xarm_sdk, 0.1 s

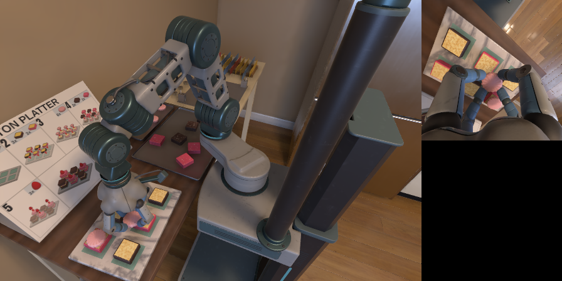R 306 266 86, -1 -1 -100, 10 100 -1, 41, tips 0 -30 157, 30 0 157, 0 30 157, -29 0 157. Base. Camera 19 500 645, 24 -72 -66, -93 -36 5
arm.set_servo_cartesian([306.1, 266.5, 85.7, -179.6, -0.3, 174.3])
arm.set_gripper_position(216)
arm.move_thumb(0.0, -29.8, 156.7)
arm.move_index(30.3, 0.0, 156.6)
arm.move_middle(0.0, 29.9, 156.7)
arm.move_ring(-29.0, 0.0, 156.7)
base.move(0.0, 0.0, 0.0)

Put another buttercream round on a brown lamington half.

arm.set_servo_cartesian([291.1, 311.7, 83.6, -180.1, -0.2, 175.6])
arm.set_gripper_position(138)
arm.move_thumb(0.0, -25.6, 154.9)
arm.move_index(22.6, 0.0, 153.5)
arm.move_middle(0.0, 22.1, 153.6)
arm.move_ring(-21.4, 0.0, 153.6)
base.move(0.1, 0.0, 0.0)
